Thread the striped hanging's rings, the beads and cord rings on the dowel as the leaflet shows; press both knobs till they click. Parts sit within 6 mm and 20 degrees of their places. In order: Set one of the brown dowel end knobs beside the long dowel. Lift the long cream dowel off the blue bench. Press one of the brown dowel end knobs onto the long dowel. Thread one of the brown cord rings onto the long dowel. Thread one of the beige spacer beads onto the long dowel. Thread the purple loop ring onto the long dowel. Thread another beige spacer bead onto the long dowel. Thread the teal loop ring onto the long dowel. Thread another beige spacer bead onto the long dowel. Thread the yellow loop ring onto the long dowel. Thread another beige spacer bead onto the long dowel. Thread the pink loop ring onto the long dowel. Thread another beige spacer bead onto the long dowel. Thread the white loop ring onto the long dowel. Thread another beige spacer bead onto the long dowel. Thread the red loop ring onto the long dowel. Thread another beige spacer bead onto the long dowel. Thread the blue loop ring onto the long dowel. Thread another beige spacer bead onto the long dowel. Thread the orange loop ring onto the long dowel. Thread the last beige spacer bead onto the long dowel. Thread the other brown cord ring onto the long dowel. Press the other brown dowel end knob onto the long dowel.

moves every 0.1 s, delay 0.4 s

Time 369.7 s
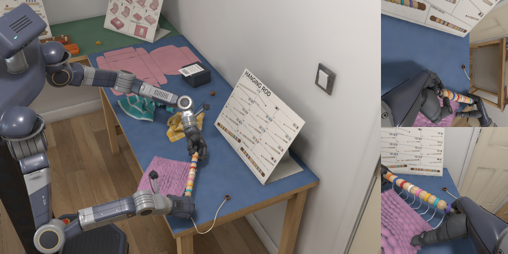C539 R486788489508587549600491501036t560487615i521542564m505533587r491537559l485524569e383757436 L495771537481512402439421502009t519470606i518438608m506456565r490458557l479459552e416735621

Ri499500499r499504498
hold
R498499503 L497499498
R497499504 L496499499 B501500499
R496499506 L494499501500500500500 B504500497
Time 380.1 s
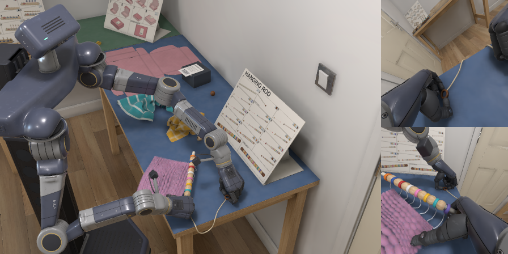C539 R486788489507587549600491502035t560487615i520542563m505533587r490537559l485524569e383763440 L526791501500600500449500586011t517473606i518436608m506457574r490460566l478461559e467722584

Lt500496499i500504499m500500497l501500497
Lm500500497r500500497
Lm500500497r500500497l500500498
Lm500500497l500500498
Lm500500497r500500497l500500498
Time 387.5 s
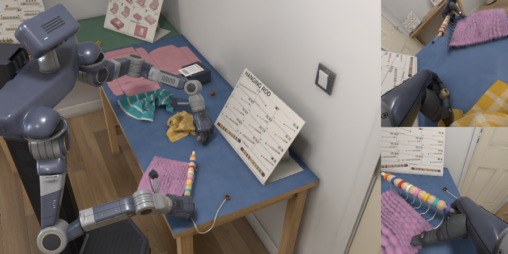C539 R486788490507587549600491502035t560487615i520542563m505533587r490537559l485524569e383763440 L501790584500600500463500593011t517473607i518437608m506457574r490460566l479461560e426729644

Lm500500497l501499498
Lm500500497r500500497l500499498
L499496500m500500497l500500498
L499489500501499501500e503491503
L499483499502498501500i501506498m500499498r499499498l500499498e505486504
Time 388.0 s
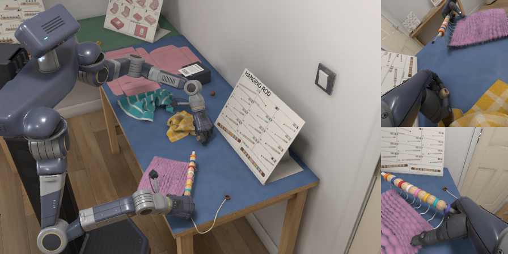C539 R486788490507587549600491502035t560487615i520542563m505533587r490537559l485524569e383763440 L501790584500600500463500593009t518470606i518437608m506456569r491460562l479461556e426729644

L499483497503497502500e507484503
L499486496506494503500
L498491494509491505500
L498494490511489506500r500498499
L498495485512488507500
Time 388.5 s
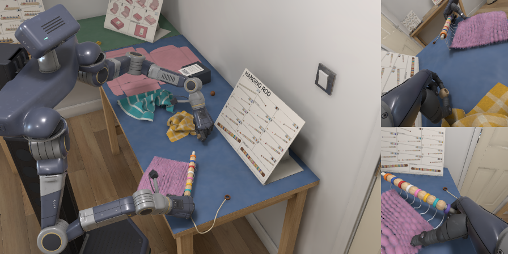C539 R486788490507587549600491502035t560487615i520542563m505533587r490537559l485524569e383763440 L501785584499600502461498592009t518470607i518437608m506456565r490459558l479460553e427724646

L496494480512488507500
L495493477512488507500
L495491475512488506500e533477476
L494491473512488506500e534478470
L494491473512488507500e531482468
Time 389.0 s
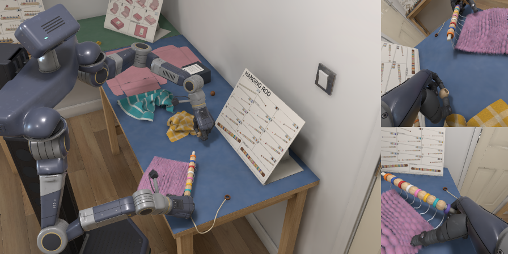C539 R486788490507587549600491502035t560487615i520542563m505533587r490537559l485524569e383763440 L500781580486597518446477581009t518470607i518437608m506455565r490457557l479459552e439712642

L495492474512488507500e530486463
L495492474512488506500
L495492474512488506500
L495493477512488507500
L496494481512488507500
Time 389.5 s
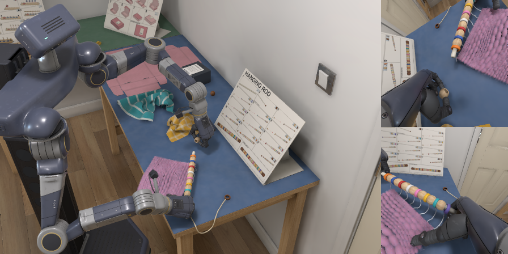C539 R486788490507587549600491502035t560487615i520542563m505533587r490537559l485524569e383763440 L497776566468588534435453560009t518470607i518437608m506455565r490457557l479459552e456701627

L497496486512488506500
L498497491511489506500
L499499495509490505500
L499500497507493504500
L499500499504496502500
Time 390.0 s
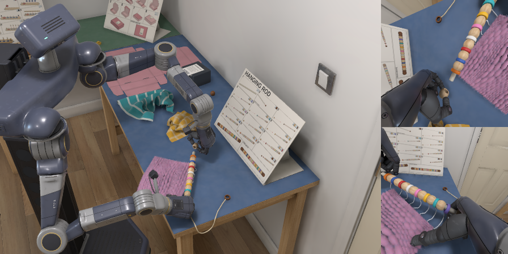C539 R486788489507587549600491502035t560487615i520542563m505533587r490537559l485524569e383762440 L494772554448574543432434531009t518470607i518437608m506455565r490457557l479459552e467698606

hold
hold
L499499501500500500500
hold
hold
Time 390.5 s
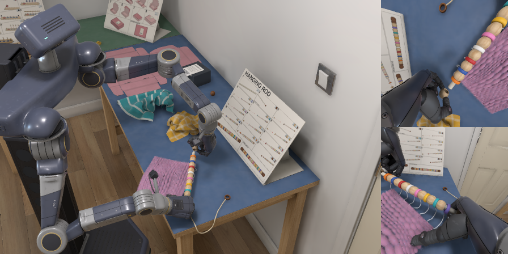C539 R486788489507587549600491502035t560487615i520542563m505533587r490537559l485524569e383762440 L494772552437564544434426513009t518470607i518437608m506455565r490457557l479459552e469699598

hold
hold
hold
L499500501
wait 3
L499499501501497500500e500496499
L498498502502495499500
L498498502502494499500
L498498502501494499500
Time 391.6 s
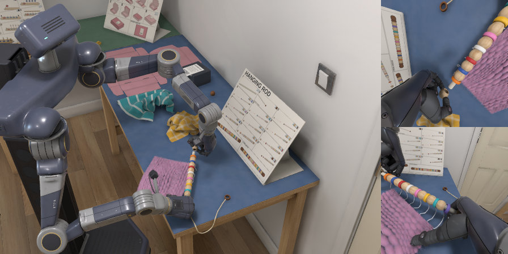C539 R486788489507587549600491502035t560487615i520542563m505533587r490537559l485524569e383762440 L494772552437564544434426513009t518470607i518437608m506455565r490457557l479459552e469699598

L498499498501496499500
L497500493
L497500490
L498500490
L498501491
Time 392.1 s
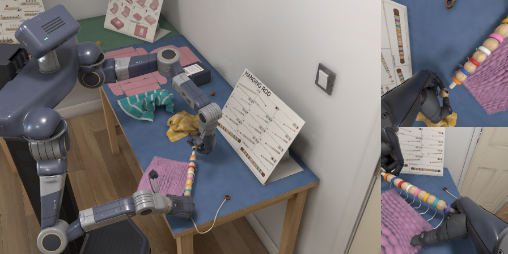C539 R486788489507587549600491502035t560487615i520542563m505533587r490537559l485524569e383763440 L493771553434563540432426505009t518470607i518437608m506455565r490457557l479459552e469698598

L498501493
L498500493
L498500493
hold
L499500499
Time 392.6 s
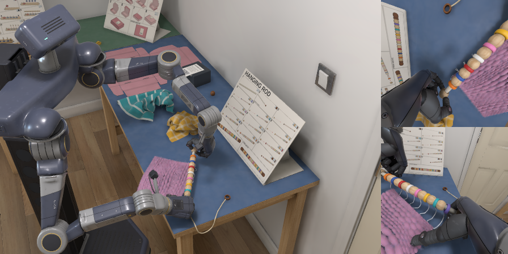C539 R486788489507587549600491502035t560487615i520542563m505533587r490537559l485524569e383763440 L493772547434563540432427504009t518470607i518437608m506455565r490457557l479459552e470699594

hold
hold
L498499499499499500500
L498500497
hold
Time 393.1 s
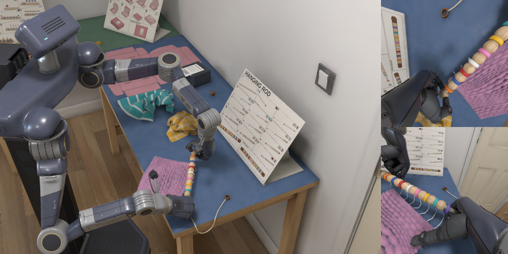C539 R486788489507587549600491502035t560487615i520542563m505533587r490537559l485524569e383763440 L492772545434563540432427504009t518470607i518437608m506455565r490457557l479459552e470700592

L499499499
hold
hold
Ri500497503r501501500
Ri500498505
Ri501499506r501502499
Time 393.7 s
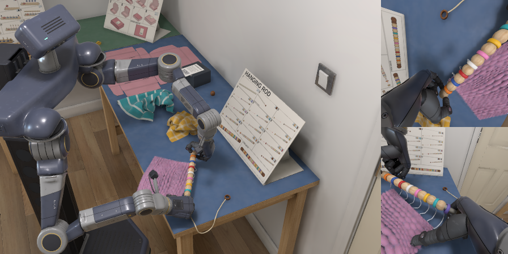C539 R486788489507587549600491502035t560487615i520542563m505533587r490537559l485524569e383763440 L492772544433564539432427504009t518470607i518437608m506455565r490457557l479459552e470700591

Ri501500507r500503498
Ri501498505r499503498
Ri500497503r498503498
Ri499497502r497503498
Ri499497502
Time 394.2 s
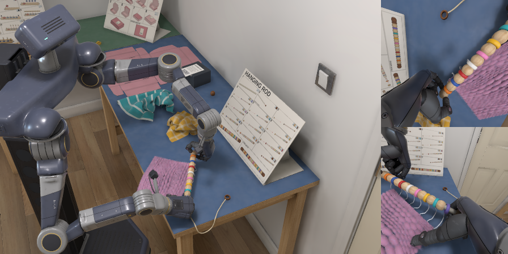C539 R486788489507587549600491502034t560487615i521539570m505533587r491537559l485524569e383763440 L492772544433564539432427504009t518470606i518437608m506455565r490457557l479459552e470700591

hold
hold
Ri500498504r501501499
Ri500499505r502502499
Ri500499505r503502499
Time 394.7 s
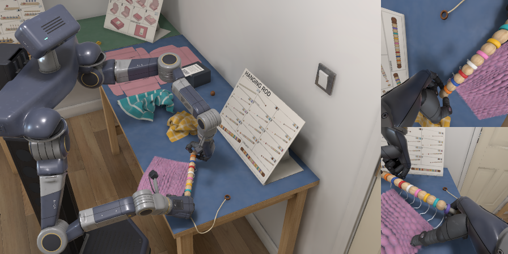C539 R486788489507587549600491502032t560487615i520535574m505533587r489537559l485524569e383763440 L492772544433564539432427504009t518470606i518437608m506455565r490457557l479459552e470700591

Ri500499505r502503498
Ri500499504r501504498
Ri500499504r498503498
Ri500499505r496503498
R499499500500501500500
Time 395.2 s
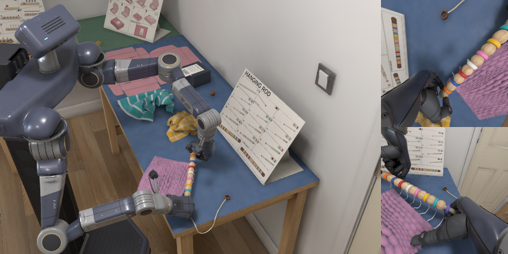C539 R486788489507587549600491502031t560487615i520533581m505533587r492537559l486524569e383763440 L492772544433564539432427504009t518470606i518437608m506455565r490457557l479459552e470700592

hold
hold
hold
L499500498
L499500496
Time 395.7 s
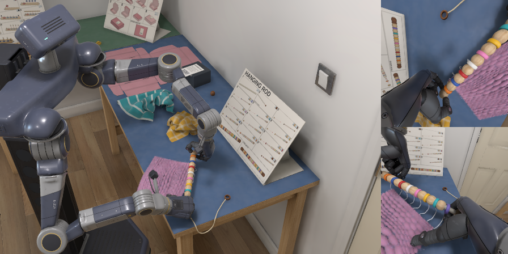C539 R486788489507587549600491501030t560487615i520532587m505533587r489537559l485524569e383763440 L492772544433564539432427504009t518470606i518437608m506455565r490457557l479459552e470700591

L498500495
L498500495
L498500495
L498500495
Ri500500505r501501499 L498500495
Ri499500504r502502499 L499500496
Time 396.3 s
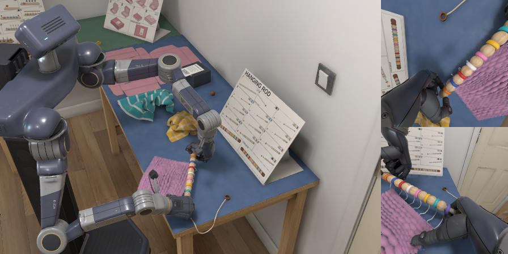C539 R486788489507587549600491501030t560487615i520532587m505533587r489537559l485524569e383763440 L492772542433563539432426504009t518470606i518437608m506455565r490457557l479459552e471701590

Ri499499504
Ri499499504r501504498
Rr499504499
Ri500498503r498504499
hold
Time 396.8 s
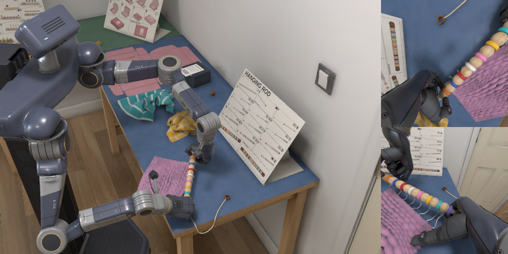C539 R486788489507587549600491501031t560487615i520532592m505533587r491537559l485524569e383763440 L492772540433563539432427504009t517470607i518437609m506455565r490457557l479459552e471701588

hold
hold
hold
Ri500502505r499501499
Ri500503506r499501498
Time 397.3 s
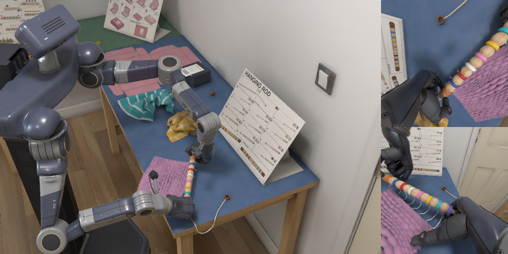C539 R486788489508587549600491500030t560487615i519532598m505533587r491537559l485524569e383763440 L492772540433563539432427504009t517470607i518437609m506455565r490457557l479459552e471701588

Ri501504506r499502497
Ri501504506r499503497
hold
Ri500500503r499504498 L499499500
Ri499498502r499504499
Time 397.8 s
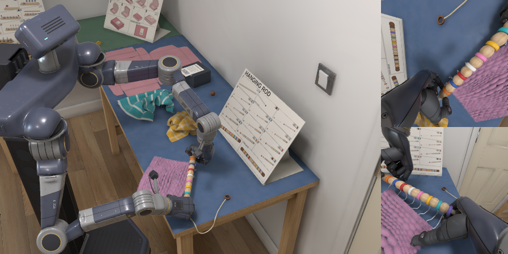C539 R486788489508587549600491500032t560487615i520535604m505533587r490536559l485524569e383763440 L492772540433563539432427504009t517470607i518437609m506455565r490457557l479459552e471701588

Ri499500503r500501500
Rr500502500
Ri500500503
Rr500504499
hold
